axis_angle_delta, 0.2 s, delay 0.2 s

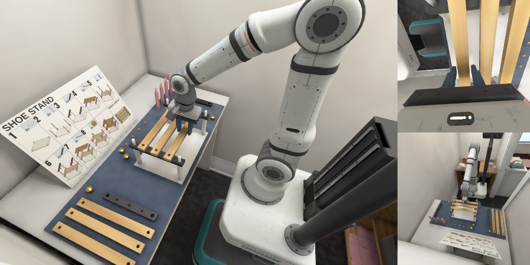R 403 -48 1016, 0 0 -100, 100 -2 0, 35. Base. Camera 198 428 1572, 20 -64 -74, -93 -35 6

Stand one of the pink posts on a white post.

position: 0.0 0.0 1.4; rotation: 0.68 -0.72 -0.14 0.1
base: 0.0 0.0 0.0
